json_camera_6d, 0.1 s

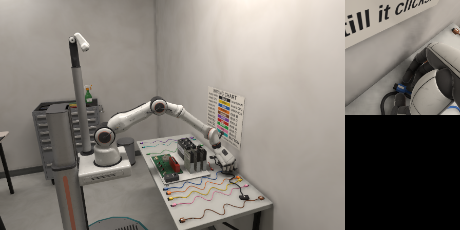R 377 378 1510, 5 80 59, 69 40 -61, 14, tips 24 41 155, 24 92 156, 9 61 106, -14 57 94, -30 56 85. Base. Camera 814, -1 -96 -29
{"arm": {"position": [0.377, 0.378, 1.510], "rotation": [0.725, -0.439, 0.531, 0.687, 0.401, -0.606], "gripper": 0.014, "thumb": [0.024, 0.041, 0.155], "index": [0.024, 0.092, 0.156], "middle": [0.009, 0.061, 0.106], "ring": [-0.014, 0.057, 0.094], "little": [-0.030, 0.056, 0.085]}, "base": [0.000, 0.000, 0.000]}

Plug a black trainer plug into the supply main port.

{"arm": {"position": [0.377, 0.378, 1.510], "rotation": [0.725, -0.439, 0.531, 0.687, 0.401, -0.607], "gripper": 0.009, "thumb": [0.024, 0.047, 0.155], "index": [0.024, 0.087, 0.156], "middle": [0.009, 0.062, 0.106], "ring": [-0.014, 0.057, 0.094], "little": [-0.030, 0.055, 0.085]}, "base": [0.000, 0.000, 0.000]}
